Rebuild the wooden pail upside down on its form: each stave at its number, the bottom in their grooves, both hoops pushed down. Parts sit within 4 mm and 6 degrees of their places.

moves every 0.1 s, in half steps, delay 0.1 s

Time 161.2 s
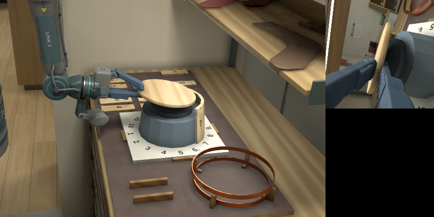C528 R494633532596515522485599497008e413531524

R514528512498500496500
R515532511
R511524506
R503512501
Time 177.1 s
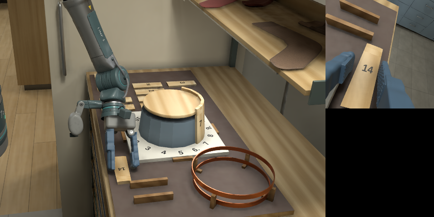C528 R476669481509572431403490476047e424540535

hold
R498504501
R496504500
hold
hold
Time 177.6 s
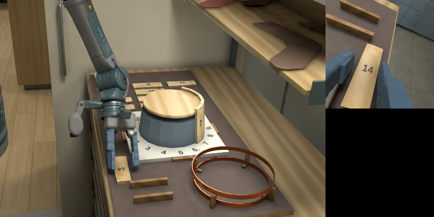C528 R476669481509572431403490476047e424540535

hold
R496494502
R495484504499500503492
R490476517501512502500
R479472537504524498500
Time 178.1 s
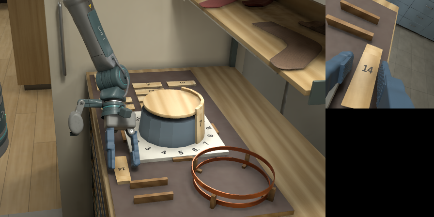C528 R476668481508572431403489476043e423539535

R471472564504534498500
R462472585504538498500
R460472601504540498500
R461474609504542498500
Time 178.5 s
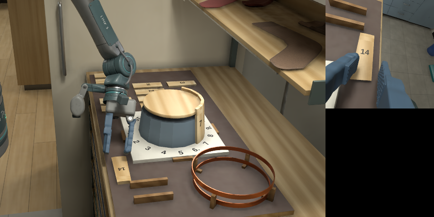C528 R471663495494574433400491499039e422536542

R465476612504542500500
R468480615504542500500
R471484616504542500500
R475486617503542501500
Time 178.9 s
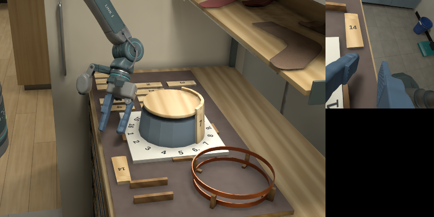C528 R464659517476576440404491527039e421534553

R481490616503542501500
R485492615503542501500
R489494613503542501500
R493498613503542501500
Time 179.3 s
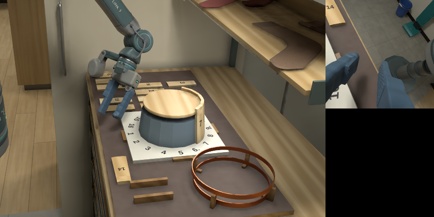C528 R461657541460577450416491553039e422537562

R497500612503542501500
R503502610503540501500
R506504608501540502500
R509506609501542502500
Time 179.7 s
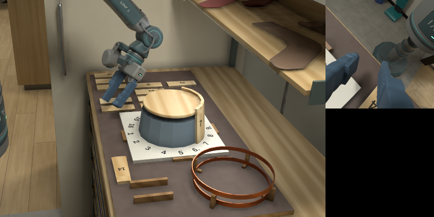C528 R461657563447577464434489574039e425543570

R512510606501542502500
R517510602500542500500
R519514596500542500500
R520514589500540500500
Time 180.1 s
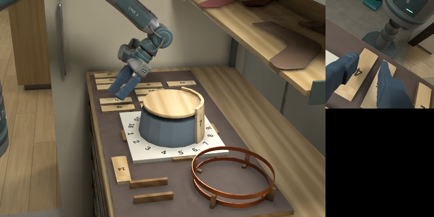C528 R464659585438576480457489590039e429553576

R514514566501534502500
R510512539500524500500
R504506514500514500500
hold
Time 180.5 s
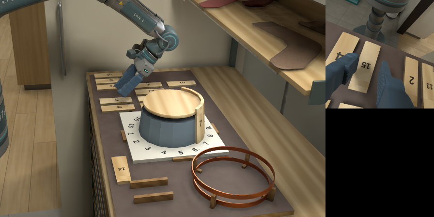C528 R467662597435576493477489597039e432562578

hold
hold
hold
R497500497
R498500494
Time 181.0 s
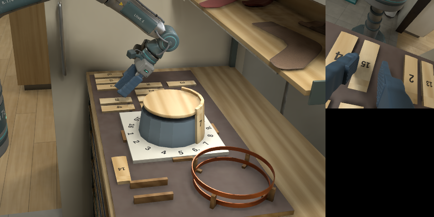C528 R467662597435576494478489597039e432562578

hold
hold
hold
R497514497487500495500
